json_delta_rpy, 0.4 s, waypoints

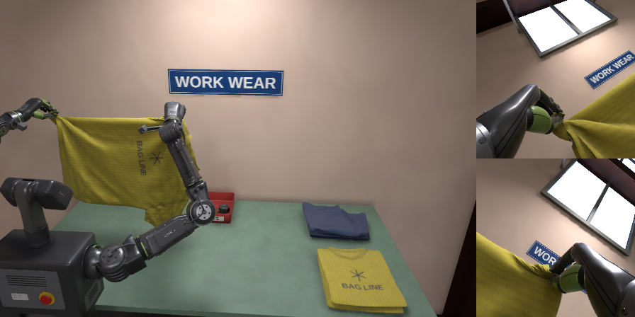R 518 -315 625, 88 12 -47, 46 7 88, 0, tips 14 36 125, 21 50 126, 5 52 126, -13 48 122, -27 49 109. L 521 184 627, 80 -36 -47, -44 19 -88, 0, tips 14 -39 125, 22 -53 127, 1 -50 126, -12 -48 122, -27 -49 110. Base. Camera -830 -663 994, 93 6 -37, 6 -100 0

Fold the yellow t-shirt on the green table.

{"right": {"position": {"x": 47.0, "y": -6.6, "z": 3.9}, "rotation": {"roll": 0.2, "pitch": -2.2, "yaw": -2.8}, "thumb": {"thumb_x": 4.4, "thumb_y": 35.5, "thumb_z": -17.6}, "index": {"index_x": -1.5, "index_y": -19.6, "index_z": -9.2}, "middle": {"middle_x": -0.3, "middle_y": -10.6, "middle_z": -5.9}, "ring": {"ring_x": 0.1, "ring_y": 0.2, "ring_z": -0.2}, "little": {"little_x": 0.0, "little_y": -0.1, "little_z": 0.0}}, "left": {"position": {"x": 46.1, "y": -3.8, "z": 3.3}, "rotation": {"roll": -0.6, "pitch": -2.2, "yaw": 1.7}, "thumb": {"thumb_x": 5.3, "thumb_y": -32.8, "thumb_z": -16.1}, "index": {"index_x": -2.0, "index_y": 20.5, "index_z": -9.5}, "middle": {"middle_x": 3.0, "middle_y": 10.2, "middle_z": -5.6}, "ring": {"ring_x": 0.3, "ring_y": 0.4, "ring_z": -0.7}, "little": {"little_x": 0.0, "little_y": -0.7, "little_z": -0.1}}, "base": {"forward": -0.4, "left": -0.5, "turn_left": 0.0}}
